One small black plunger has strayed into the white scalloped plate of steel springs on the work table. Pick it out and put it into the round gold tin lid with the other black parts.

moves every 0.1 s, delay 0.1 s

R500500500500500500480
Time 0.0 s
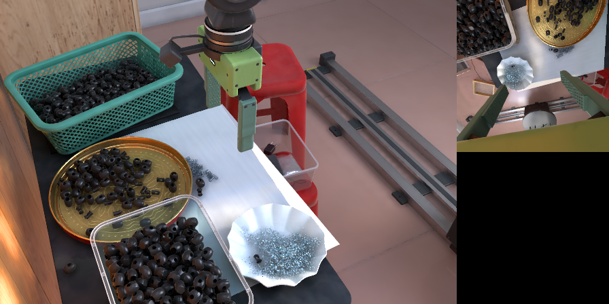C544 R502620391500600500457500590104e589485415

R503508496
R506519490500500500460
R510531483
R514540478500499500463
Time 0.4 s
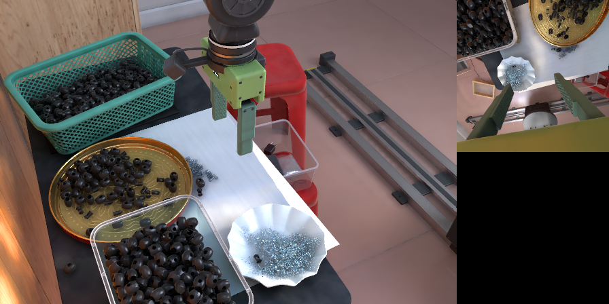C544 R504625388500600500457500590072e588486413

R516545476
R515548477500500500471
R514548477500500500500
R514549479500499500500
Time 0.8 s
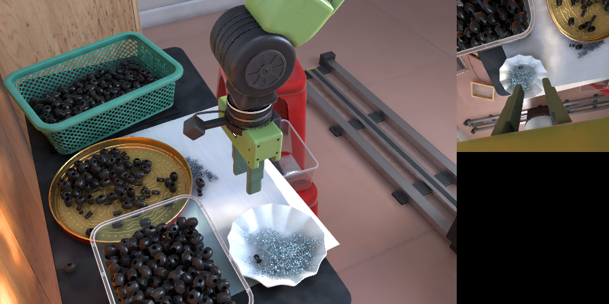C544 R510645378500600500457500590029e585495405

R513549481
R510548484
R507541489
R504528494
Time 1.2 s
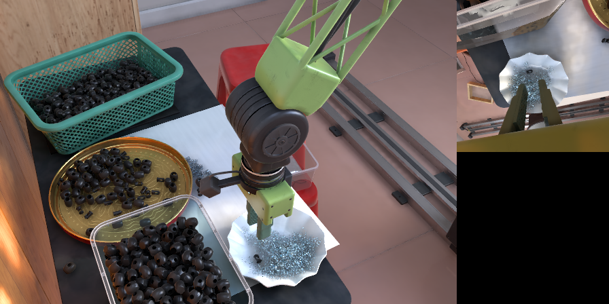C544 R515666370500600500456500590022e580509396

R501515498
R500508499
R500504500
hold
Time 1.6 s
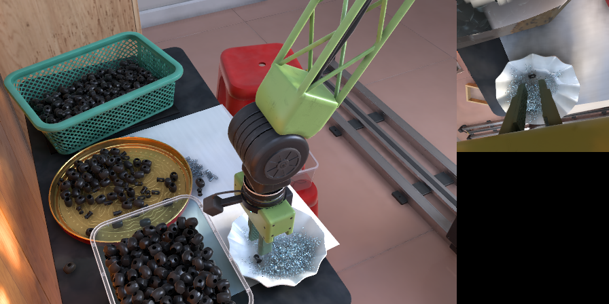C544 R515672369500600500456500590022e578515394

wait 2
R500501500
R500510500
R500519500
R499522499
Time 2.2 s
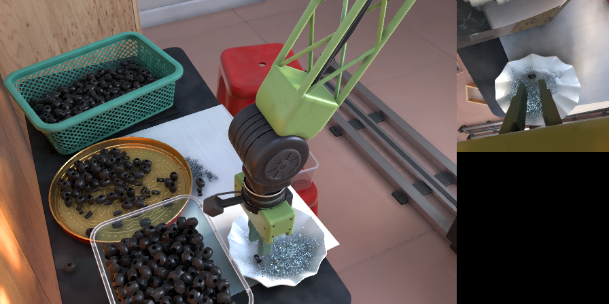C544 R515674369500600500456500590022e578516394

R499518500
R500512500
R500507500
R500505500
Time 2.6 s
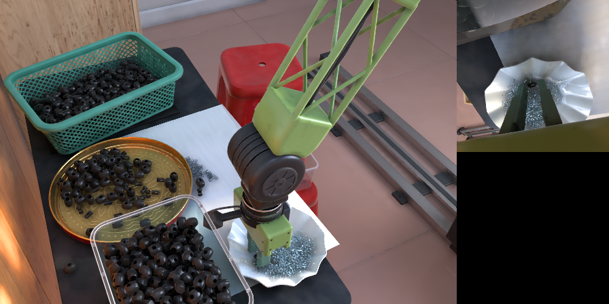C544 R515681369500600500456500590022e575522393

R500504500
hold
R500502500500500500493
hold
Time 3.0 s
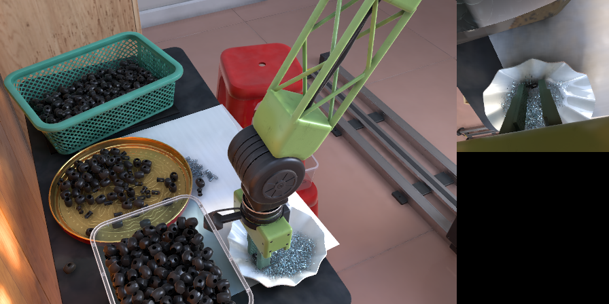C544 R515682369500600500456500590022e575523393

hold
hold
hold
hold
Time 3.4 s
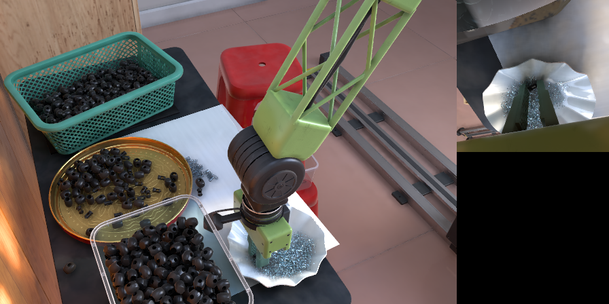C544 R515682369500600500456500590017e575523393

R501494500
R501487500
R500478500
R500475500
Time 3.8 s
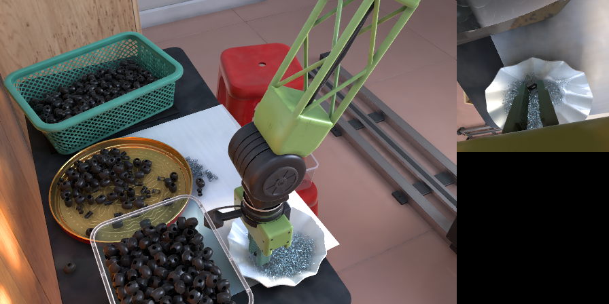C544 R515680369500600500456500590017e576521393

R500477500
R500485500
R500493500
R500497500
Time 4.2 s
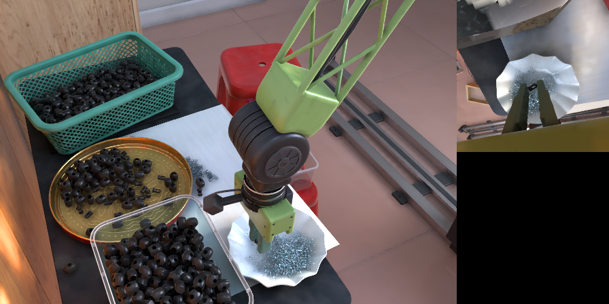C544 R515671369500600500456500590017e579514394

hold
hold
hold
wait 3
R492499511500501500500
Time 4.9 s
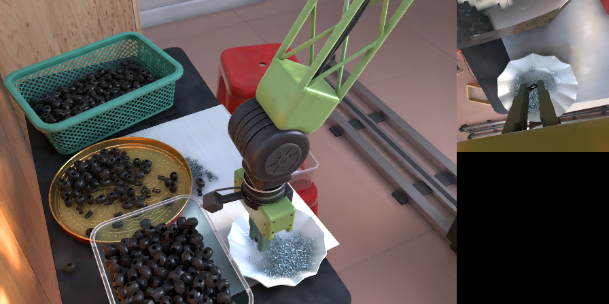C544 R515670369500600500456500590017e579514394

R483497524500502500500
R475495536500504500500
R471494542500505500500
R467494545500506500500
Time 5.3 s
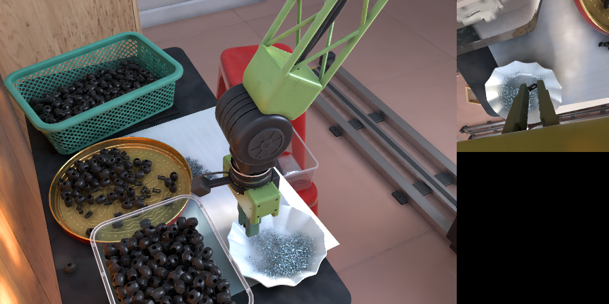C544 R509669378500600500459500591017e576514401

R466496545500506500500
R465497544500506500500
R464498544500506501500
R463500542500506501500
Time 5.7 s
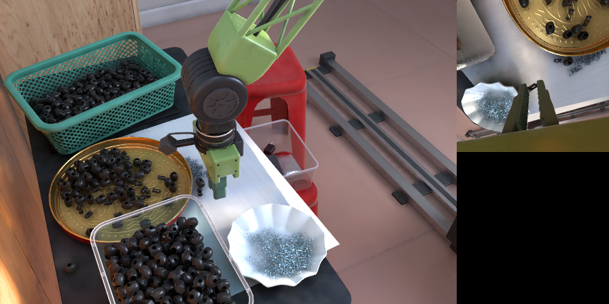C544 R495667397501600500467500594017e570518416

R461502540500506500500
R459505539500506500500
R460510537500506501500
R465520531500505501500
